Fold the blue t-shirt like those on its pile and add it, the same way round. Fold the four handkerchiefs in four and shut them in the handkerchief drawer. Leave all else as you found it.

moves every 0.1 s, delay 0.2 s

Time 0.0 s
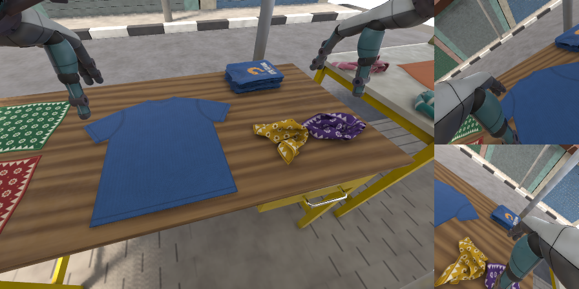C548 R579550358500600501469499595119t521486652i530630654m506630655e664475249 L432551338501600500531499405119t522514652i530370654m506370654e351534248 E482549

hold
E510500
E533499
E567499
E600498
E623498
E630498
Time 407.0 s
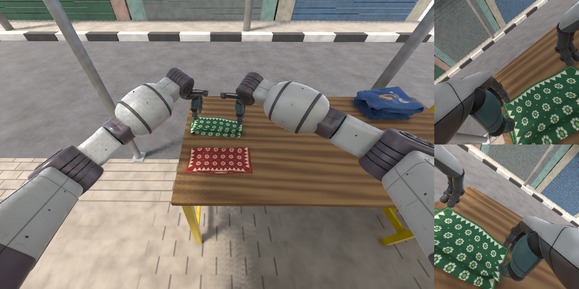C548 R532634421500600495510505599039t521528653i530588655m506588654e612580315 L478636430499600495486495401040t521472653i530412655m506412655e407594313 E500548

R502514507496500501500 L502513507496500501500
R502514507496500500500 L501514507496500501500
R501509504 L501509504
hold
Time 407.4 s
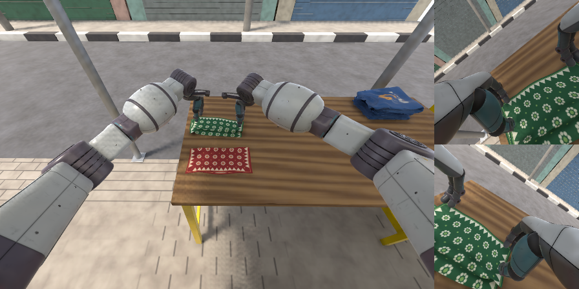C548 R533639424499599489510511599039t521528653i530588655m506588654e608581317 L478642433498599489486488402040t521472653i530412655m506412655e414593317 E500548

hold
hold
hold
hold
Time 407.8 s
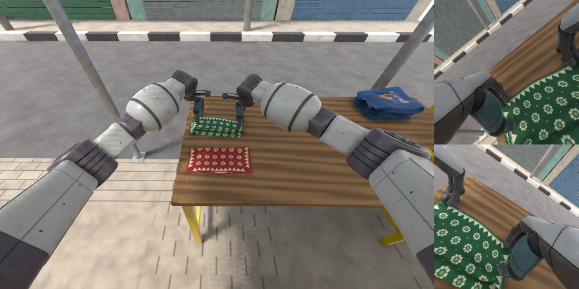C548 R533642424499599487510513599039t521528653i530588655m506588654e607582318 L478644434498599486486486402040t521472653i530412655m506412655e416593317 E500548

R500501501 L500501501
R500501501 L500501501
hold
hold
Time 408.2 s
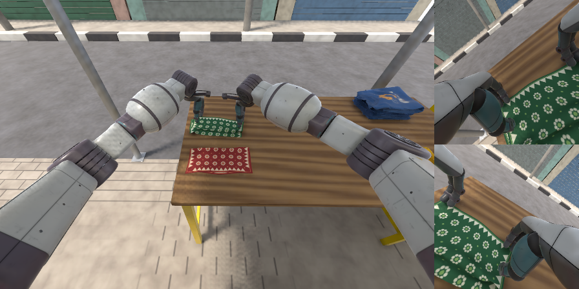C548 R533642424499599487510513599039t521528653i530588655m506588654e607582317 L478644434498599487486486402040t521472653i530412655m506412655e416593317 E500548

R500502501499500501500 L500503501
R500505501 L500505502499500499500
R500504501
hold
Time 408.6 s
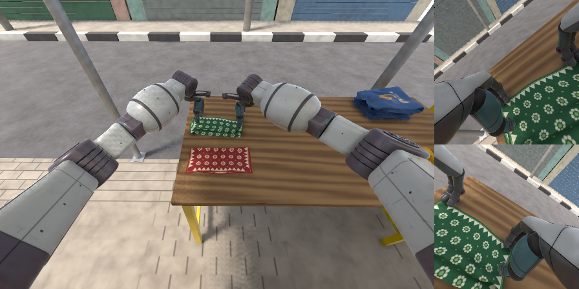C548 R533642425498599486510514598039t521528653i530588655m506588654e606582318 L478645434498599486486486402040t521472653i530412655m506412655e416593317 E500548

hold
L500500500
hold
hold
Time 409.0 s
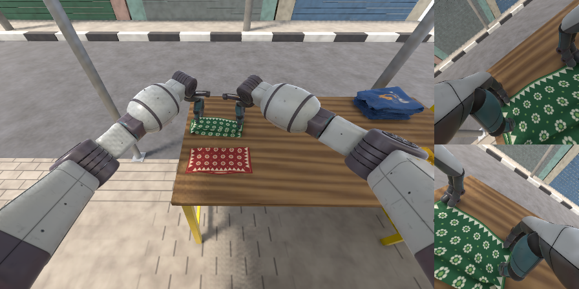C548 R533643425498599486510514598039t521528653i530588655m506588654e606582318 L478645434498599486486486402040t521472653i530412655m506412655e417593318 E500548

R500501500
R500501500 L500501500
R500502500 L500502499
R500502500 L500502499
R500502500 L500502500
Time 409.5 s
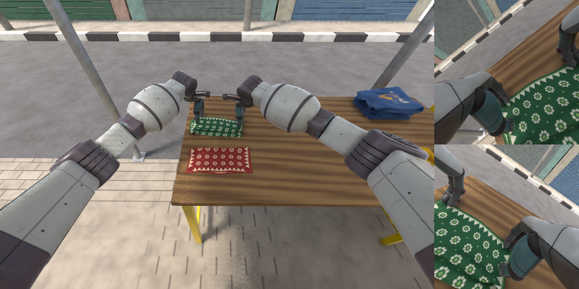C548 R533643425498599486510514598039t521528653i530588655m506588654e606583318 L478646434498599486486486402040t521472653i530412655m506412655e417593317 E500548

R500502500 L500502500
R500503499
Li500499500
R500503500 L500502500
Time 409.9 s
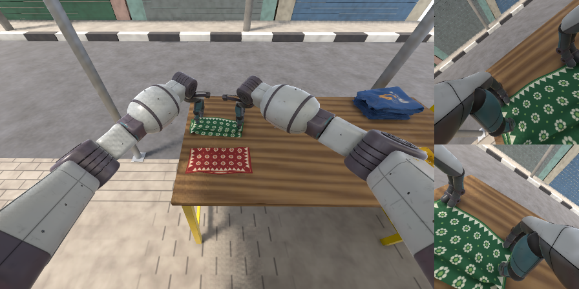C548 R533644425498599486510514598039t521528653i530588655m506588654e606583318 L479646434498599486486486402039t521472653i530412654m506412654e417594317 E500548

hold
Ri500501500m500501500
hold
Lm500499500
R500502499 L499502499i500499501
R499502498 L498502497
R498502497m500501501 L497502496
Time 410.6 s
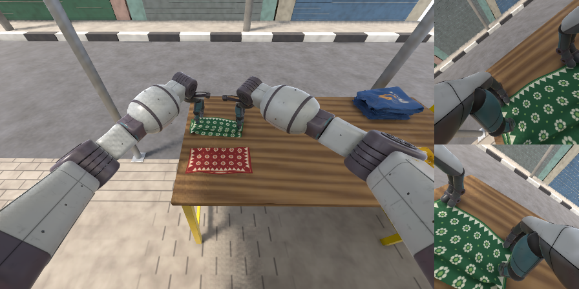C548 R533644425498599486510514599040t521528653i530588654m506588654e606583318 L479646434499599486486486402040t521472653i530412654m506412654e417594317 E500548

R497502496 L496502495
R496502496 L496502495
R497502496 L496502495
R497502497 L497502496
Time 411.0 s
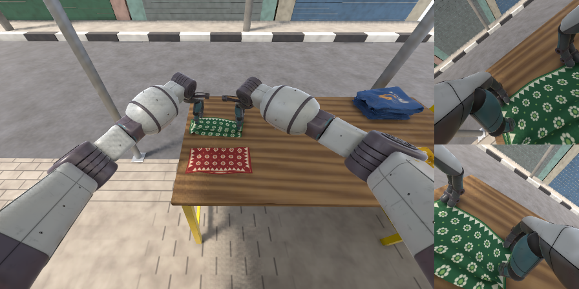C548 R532644424498599487510514599040t521528653i530589654m506588654e606584317 L478646433499599486486486402041t521472653i530411655m506411654e415595316 E500548

R497502497 L497502496499499501500i501500499
R497502497 L497502495
R497502496i500499500 L496501495i500500499
R497502497 L497501496
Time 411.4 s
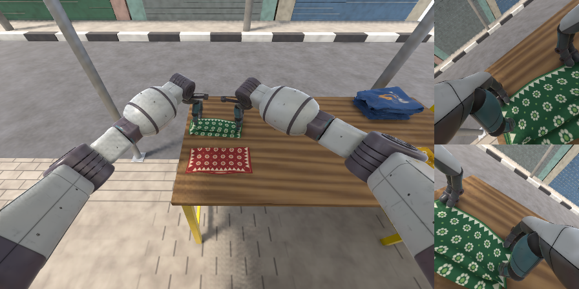C548 R531644423498599487510514599040t521528653i530589655m506588655e606584317 L477646431498599486486486402041t521472653i530411655m506411654e413595315 E500548

R498502498 Li500501500
hold
Li500501501
hold
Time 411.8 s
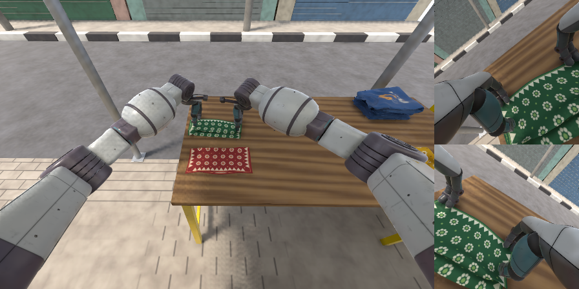C548 R531644422498599486510514599040t521528653i530588654m506588655e606584317 L476646429498599486487486402040t521472653i530412654m506411654e412596314 E500548

R500503499501500500500 L500502500502500500500
R500504499503500500500 L499504499505501500500
R500504498506500499500 L499504498506501499500
R499505498507500499500 L499504498507500499500i499499500
R499505498506500499500m500502500 L500505498507500499500i499498500
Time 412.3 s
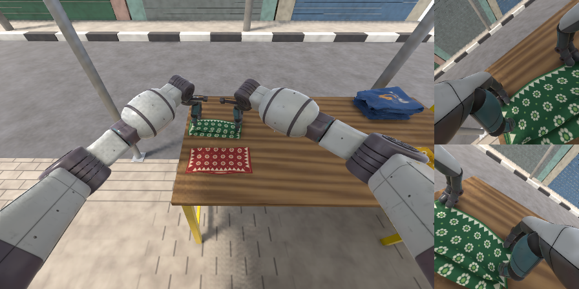C548 R530645422498599489510511599040t521528653i530588654m506588654e607585316 L476647430498599489486489402040t521472653i530413655m506411654e410597313 E500548

R500504498506500499500 L500505498507500499500
R500504499505500499500 L499504499505500499500i500498500
Ri500501500
R500504501 L500504501501500500500
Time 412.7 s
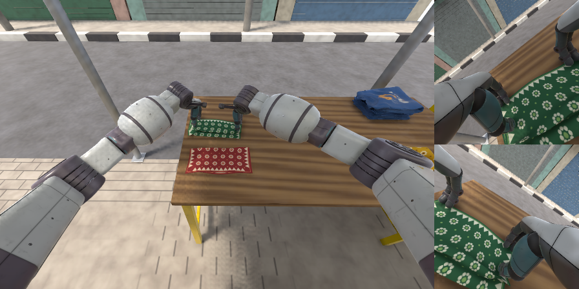C548 R530645421500600499510501599040t521528653i530588654m506588654e610587314 L476647429500600500486500401040t521472653i529413655m506411654e406601309 E500548

Rm500499500 Li500501500
Lt500501500
Rt501499500
hold
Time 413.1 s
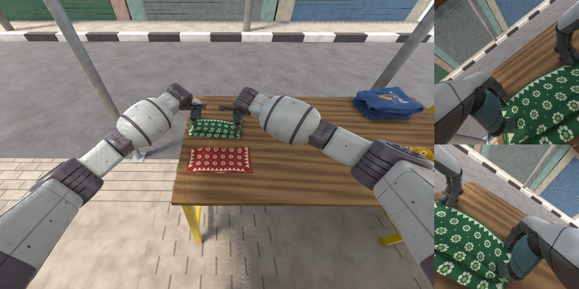C548 R530645421500600500510500599040t521528653i530589654m506589654e610587314 L475647429500600502486502401040t521472653i529412655m506411654e405601308 E500548

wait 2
R500504500t501505500i500497500m500498500 Lt500496500i500504500m500502500
Rt501511498i500493499m500497499 Lt501491499i500507499m500503499
Rt501515497i500490498m500495499 Lt501487498i500509498m500505499
Rt502519495i500488497m500493498 L500504501t501482496i500511497m500507498
Rt501513497 L500504501t501487497
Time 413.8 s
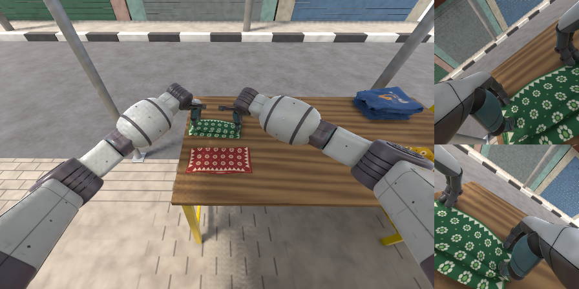C548 R530645421500600500510500599032t521533652i530584654m506586654e610587314 L475647429500600501486501401032t522468653i529417654m506414654e405601308 E500548

Rt501512497i500492498m500494499 Lt501488497i500508498m500506499
R500502500t500506499i500495499 Lt501494499
Rt500502500i500497500 L500503499t500498500i500502500
R500503500t500498502i500500501m500499501 Lt499503502i500499502m500501501
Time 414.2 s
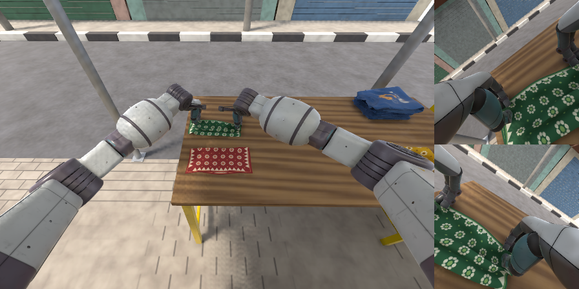C548 R530646421500600501510499599006t523550648i530574651m506579652e610587313 L475648429500600502486502401008t523452649i529427651m506421652e405602307 E500548

Rt499495502i500501501 L500503500t499506502i500498502
R500504500t499494503i500502502m500500502 Lt499507503i500497502
Rt499494502i500503501 L500505500m500501501
Rt499494502i500503501 Lt499506502m500500501
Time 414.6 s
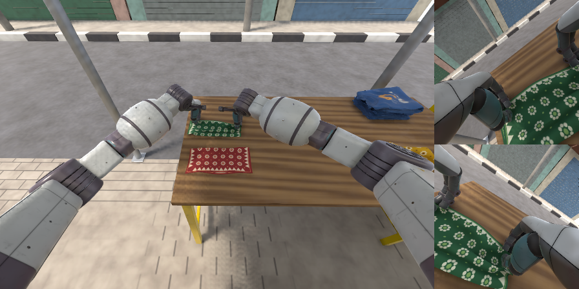C548 R530646421500600501510499599007t522548650i530573652m506578652e610588313 L475648429500600502486502401007t522453650i529428652m506422653e405602308 E500548

Ri500503501 Li501497501
R500505500t500494502i500503501m500501501 L500505500t499507502i501496501m500499501
Ri500504501m500502501 Lm500500501
R500505500t500498501i500501500m500500501 Li500497501
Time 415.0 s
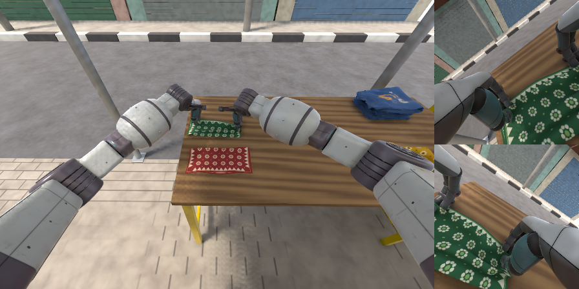C548 R530646421500600501510499599011t522545651i530575653m506577653e610588313 L475648429500600502486502401010t522454651i530426653m506423654e405602308 E500548

R500504500t500502500i500498500m500499500 L500505500t499507502i500498501
Lt499508502
Rt501506499i500495499m500498500 L499504500t500504501i500501500m500502500
Rt501510497i500493498m500496499 Lt500499500
R500504500 Lt501494499i500505499m500503499
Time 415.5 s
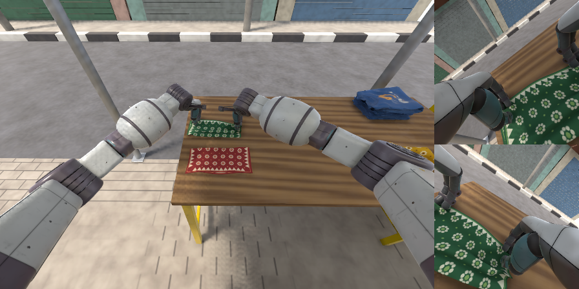C548 R530646421500600501510499599011t522545652i530576654m506577654e610588313 L475647429500600502486502401014t522457652i530423654m506423654e405602308 E500548

Rt500505498 Lt501490498i500507498m500503499
R500504500t501510497i500494498m500496499 Lt501485495i500511496m500505498
Rt501511497i500493498 Lt501486495i500509497m500505498
Rt501516494i499489496m500494498 L500503500t501485494i499510496m500506498
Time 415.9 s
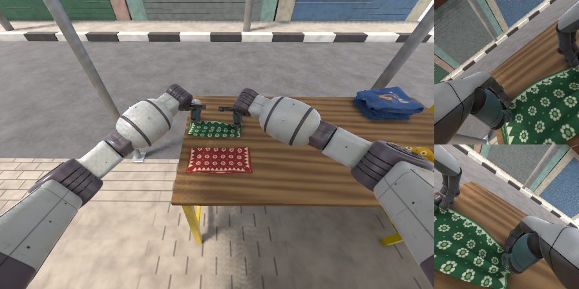C548 R530646421501600501510499599003t523550650i530572653m506575653e610588313 L475648429500600502486502401003t522451651i530429653m506426653e405602307 E500548

R500504499t501517493i499488496m500493498 L500503500t501485494i499511496
Rt501518493 L500504500
Lm500503499
Rt502517493 Lt502486495i500511497
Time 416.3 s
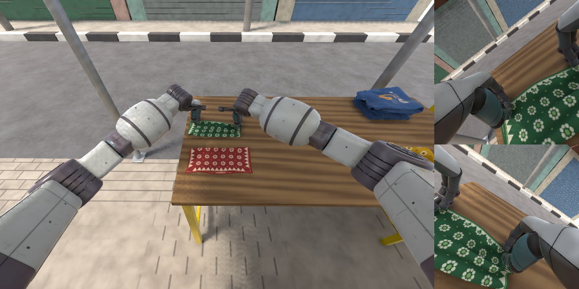C548 R530646421500600501510499599001t523551651i529572653m506573653e610588313 L475648429500600502486502401000t522448650i529430652m506431652e405602307 E500548

Rt501516494 Lt501487496i500510497m500502500
R501505500t502518493i500486495m501493498 L500505500t502484494i500512496m500503499
Lt502482493i500513495m500504499
L500505500i499514495
Rt502519492i500485495m500493497 Li499514495
Lt502481493
Lt502481492m501504498
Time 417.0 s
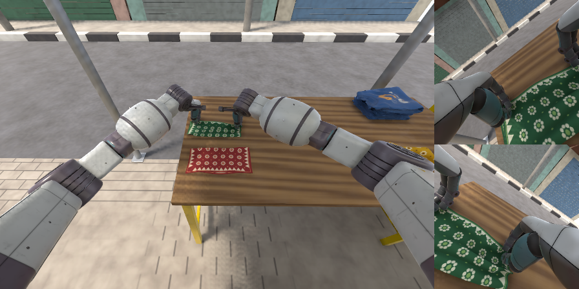C548 R530646421500600501510499599001t523551651i529572653m506573653e611588313 L475648429500600503486503401000t522448651i530430653m506433652e405602307 E500548

R500504500m501493497 Li500515494
Rt502520492 L500505500t502481492
R500505500
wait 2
R500501499 L501501500498500500500
R499497499499500501500 L501497499
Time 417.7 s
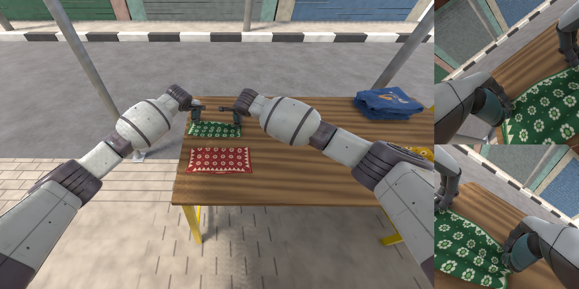C548 R530646421500600501510499599001t523551651i530572654m506572653e611588313 L475648429500600503486503401000t522447651i530430653m506433652e405602307 E500548

R498494499 L501494499498500500500
R498491498499500500500i499485494m500493498 L501490498498500500500
R499488495499500500500 L500487495
R499485493 L499485493
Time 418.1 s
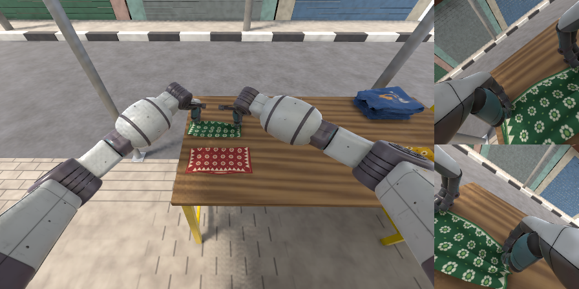C548 R530644419500600500510500599000t523551651i530571654m506572653e611587312 L475646427500600500486500401000t522447651i530430653m506433652e405601307 E500548

R499485492t502521492i500484494m500493497 L498485491
R498484492 L499484491
R499485491e506492500 L499485491
R499484491 L499484491
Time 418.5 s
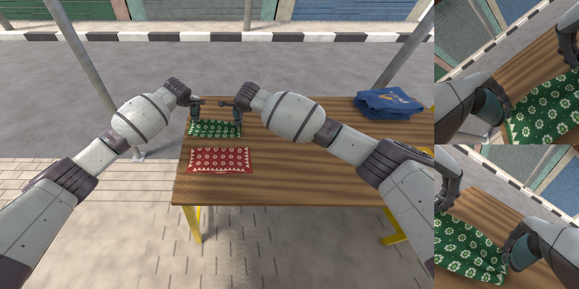C548 R529638417500600500510500599000t523551651i530571654m506571654e613586313 L475640425500600500486500401000t522447651i530430653m506433652e403600307 E500548

R499483490m501493497 L499483490
R498482489 L498482489
R498480489t501521491 L499481489
R499480489 L499480488e491492500
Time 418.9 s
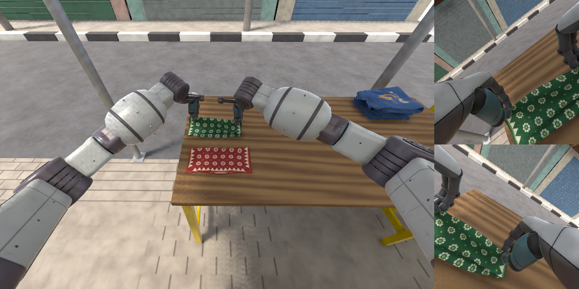C548 R529631413499600500510500599000t523551652i530571654m506571654e615583312 L475633421500600500486500401000t522447651i530430653m506433652e400599306 E500548

R499480488 L498481488
R498481489 L497481489
R498483491e504491502 L499483491
R499485493 L499484493
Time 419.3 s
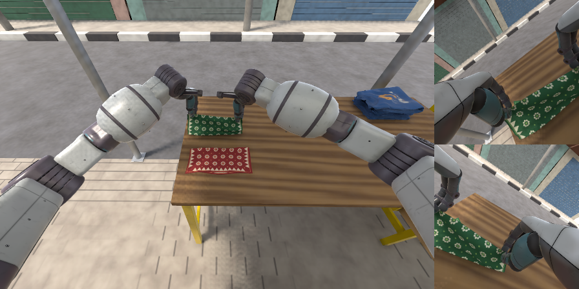C548 R528622408499600500510500599000t523551652i530571654m506571654e618581312 L474625416500600500486500401000t522447651i530430653m506433652e395596306 E500548

R500485495 L499485494
R499487495 L499487495
R499491497 L500491497
hold
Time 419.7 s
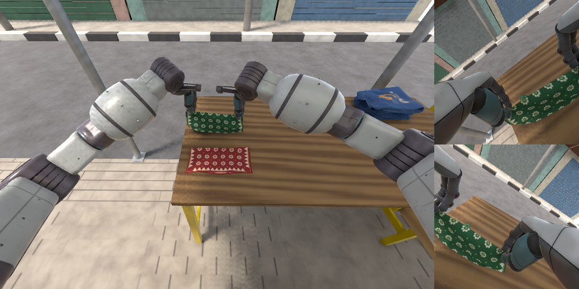C548 R528615405500600500510500599000t523551652i530571654m506571654e619578312 L473618413500600499486500401000t522447651i530430653m506433652e393594305 E500548

R500500500
hold
hold
hold
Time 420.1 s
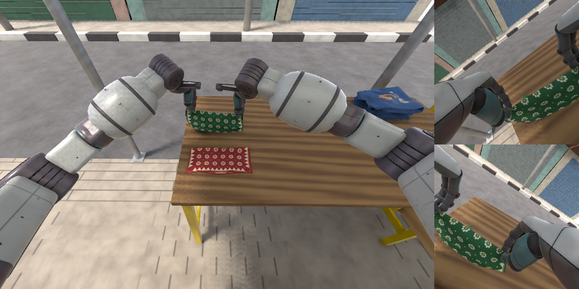C548 R528614404500600500510500599000t523551652i530571654m506571654e619577313 L473616412500600499486499401000t522447651i530430653m506433652e393594306 E500548

hold
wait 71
R506505502 L506504502
R512510504 L512508505500501501500
R515513506500501500500 L516511507
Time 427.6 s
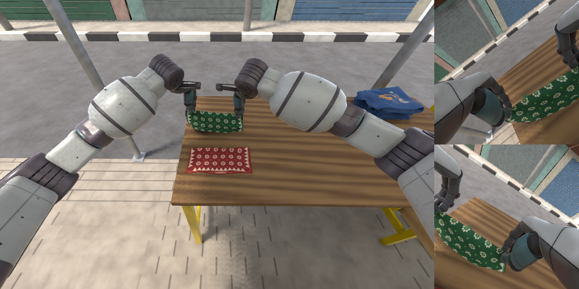C548 R528614404500600500510500599000t523551652i530571654m506571654e619577313 L474616412500600499486499401000t522447651i530430653m506433652e393594306 E500548

R515512506 L517510508501501500500
R514511505500501500500 L516511507501501500500
R514511505 L514510506501502500500
R514512505501501500500e506500495 L515510506
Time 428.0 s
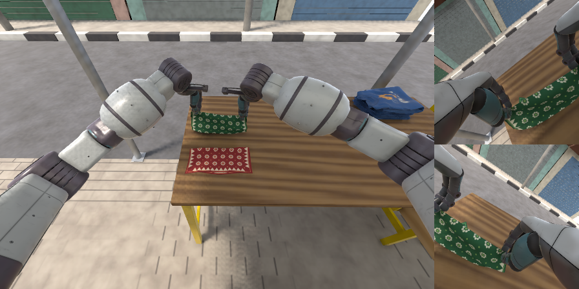C548 R534619406500600500511501599000t523551652i530571654m506571654e621578310 L480621415500600499485499401000t522447651i530430653m506433652e398595308 E500548

R514513506 L515510507500501500500
R513513507500501500500 L515510508500501500500
R512513508500501500500 L513510510
R512513509 L511511511500501500500
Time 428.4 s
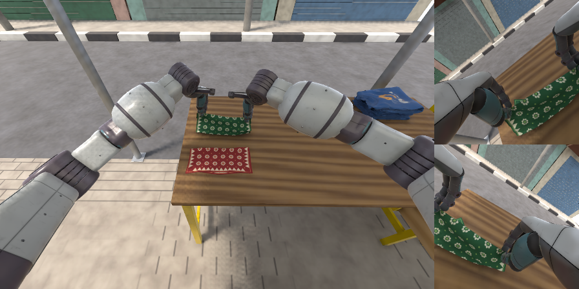C548 R539624409500600500512500599000t523551652i530571654m506571654e624579308 L486625418500600499483499402000t522447651i530430653m506433652e404597310 E500548

R511512509500501500500 L512510510
R512513508 L511510510501501500500e510499505
R511513508500501500500 L512510510
R512514509501501500500 L512510511
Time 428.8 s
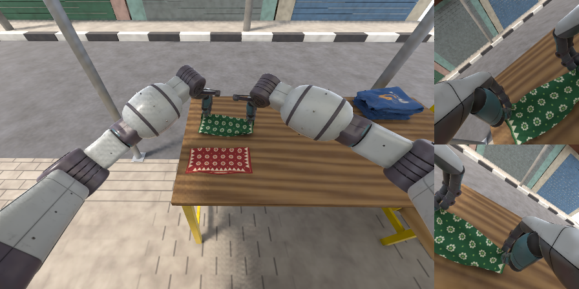C548 R544630413500600499514501599000t523551652i530571654m506571654e625581307 L491629422499600499481499402000t522447651i530430653m506433652e410597312 E500548

R511513509501501500500 L512509511500501500500
R510513509501501500500 L510509511501501500500
R508513509501501500500 L508509511502501499500
R506514509502501500500 L507511510502501499500
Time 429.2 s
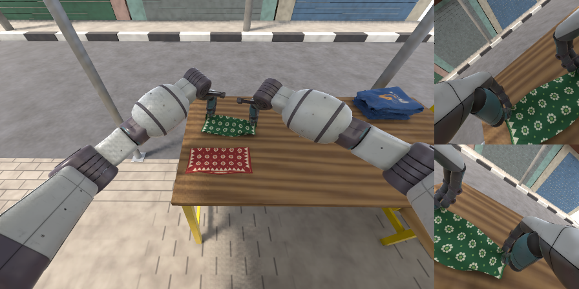C548 R549635416500600500515500599000t523551652i530571654m506571654e625582306 L496633427499600499480499402000t522447651i530430653m506433652e415597315 E500548

R506514509502501499500e498503500 L507510511502501499500
R506514509502501499500e497502501 L507510511502501500500
R506513509502501500500 L507509510
R503509505 L505506506502500500500
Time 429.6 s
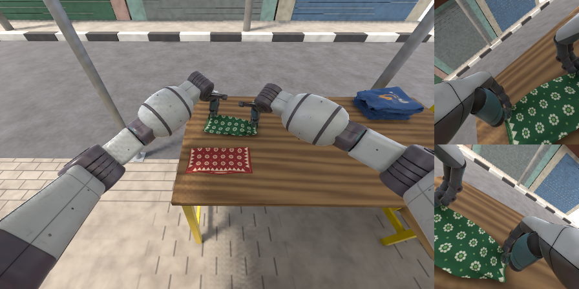C548 R552641421501600502517498599000t523551652i530571654m506571654e624584306 L499638432500600502479502402000t522447651i530430653m506433652e420597316 E500548

R502504502501500500500
hold
hold
hold
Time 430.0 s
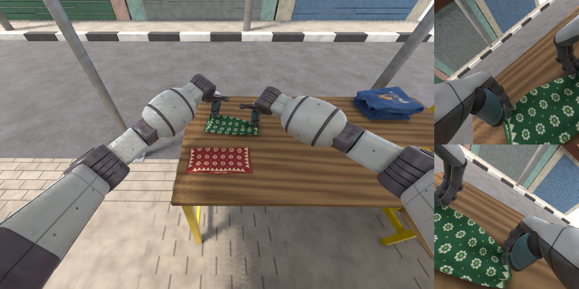C548 R553644423500600503517497598000t523551652i530571654m506571654e623585306 L501640434500600503479503402000t522447651i530430653m506433652e423598317 E500548

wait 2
R500501500
R500502500
hold
R500502500m500493497
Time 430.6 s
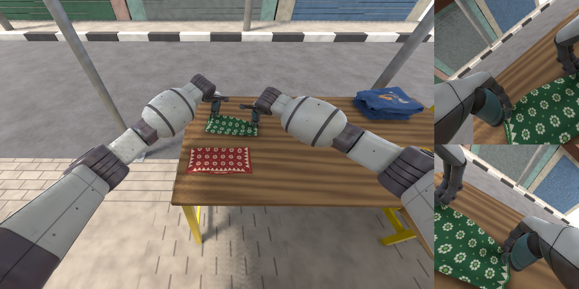C548 R553644423501600504517496598000t523551652i530571654m506571654e623585306 L501640434500600504479504402000t522447651i530430653m506433652e422598317 E500548

hold
R500502500
R500502500
hold
hold
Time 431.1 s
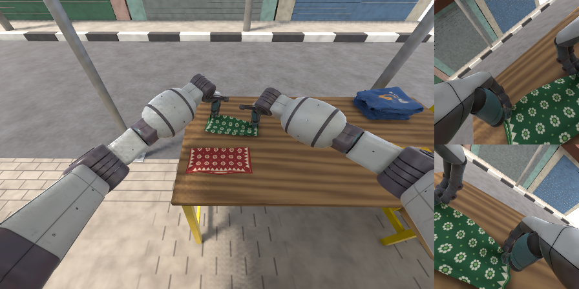C548 R553645423501600504517496598000t523551652i530572654m506570653e623586306 L501640434500600504479504402000t522447651i530430653m506433652e422598317 E500548

hold
R500501500
R500497499499500500500 L500499499499500500500
R500493498498500500500 L499497498497500500500
R499488498497500500500i499483494 L499496497497500500500
R499488497497500501500 L499495496497500500500
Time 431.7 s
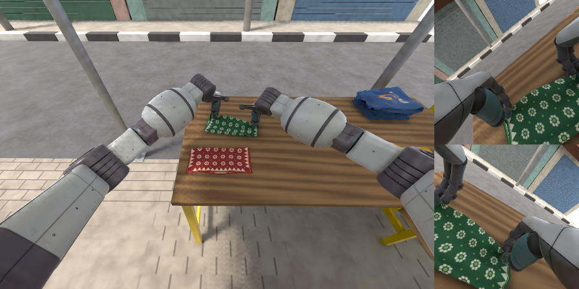C548 R553644422501600503517497598000t523551652i530571654m506570654e623586306 L501640433500600503479503402000t522447651i530430653m506433652e422598317 E500548

R498487494 L499494493
R499486490t502522491m500493497 L498491491
R497484489 L498491489
R498484489 L497490489
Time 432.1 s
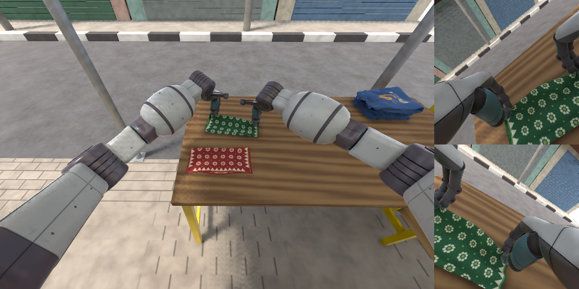C548 R553639420500600500517500599000t523551652i530571654m506570653e624584306 L500637431500600499479499402000t522447651i530430653m506433652e422597317 E500548

R498485489 L497491489
R498486490m501493497 L498491490
R498491494 L499495493
Re502495501
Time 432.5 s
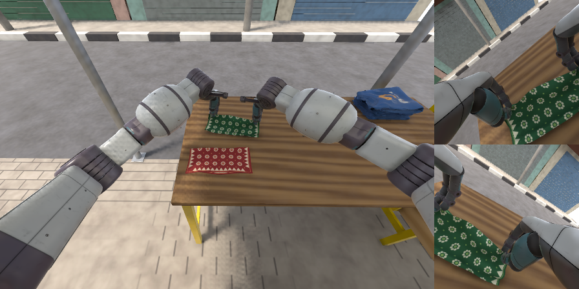C548 R552633415500600500517500599000t523551652i530571654m506569653e627582305 L499633426500600500479500402000t522447651i530430653m506433652e418597316 E500548

L500500500
hold
hold
R500500499
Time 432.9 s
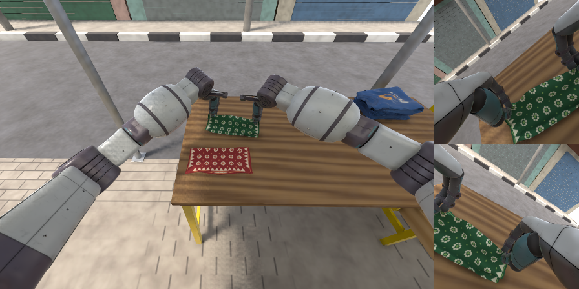C548 R551631414500600500517500599000t523551652i530571654m506569653e628580305 L499632425500600499479499402000t522447651i530430653m506433652e417597315 E500548

hold
L500499499
hold
hold
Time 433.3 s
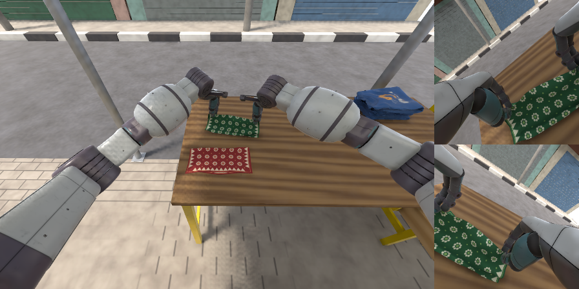C548 R551631414500600500517500599000t523551652i530571654m506569653e628581305 L499632425500600499479499402000t522447651i530430653m506433652e417597315 E500548

hold
R502503507 L502503507
R504506514 L505505513e508495506
R504509518 L506507516501500500500
R504509518 L505507516
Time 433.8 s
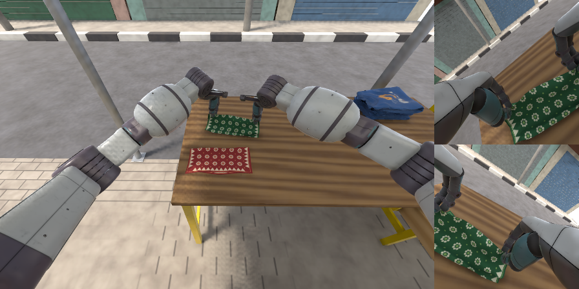C548 R552631415500600500517500599000t523551652i530571654m506569653e627581305 L499632426500600499479499402000t522447651i530430653m506433652e417597316 E500548

R503508516501500499500 L504506515
R503508515502500499500 L503503513
R502509513 L502504512
R503509512502500500500 L503504511
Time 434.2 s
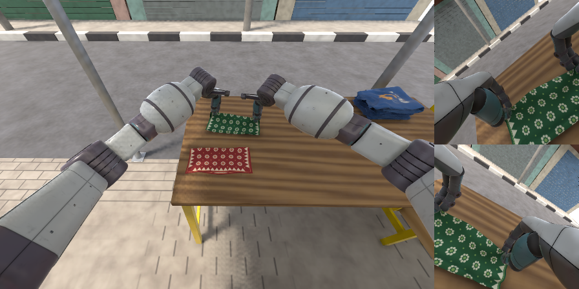C548 R553634422500600499517500599000t523551652i530571654m506569653e623581307 L501635432500600500478500402000t522447651i530430653m506433652e423595318 E500548

R502509506 L502503506
R500510498502500500500 L500501500
R498509493e504502495 L499500497
R498508492502500499500t502523491 L499500496
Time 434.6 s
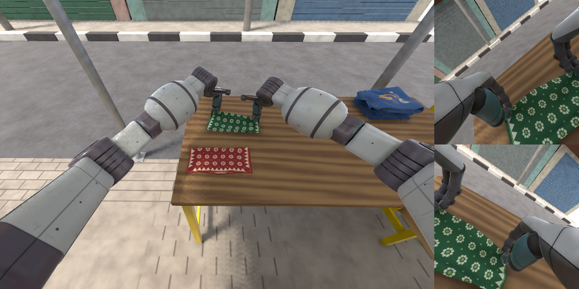C548 R554638427501600501517499599000t523551652i530571654m506569653e621583308 L502636436500600500478500402000t522447651i530430653m506433652e426594320 E500548

R499507493 L499500496
R499508493501500500500i500483493 L499503496
R499506494501500500500 L499503497
R498505494501500500500m500492497 L499502497
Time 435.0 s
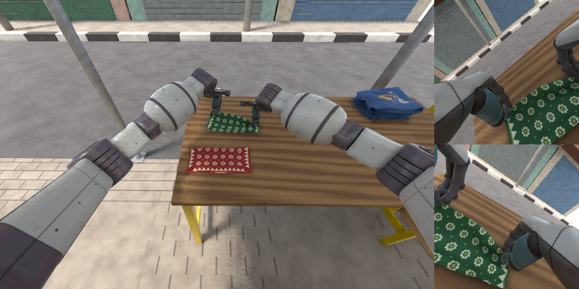C548 R554642425501600504517496598000t523551652i530571655m506569654e622585307 L502636435500600500479500402000t522447651i530430653m506433652e425595320 E500548

R499504496t501523490
R500502499
hold
Ri498483493
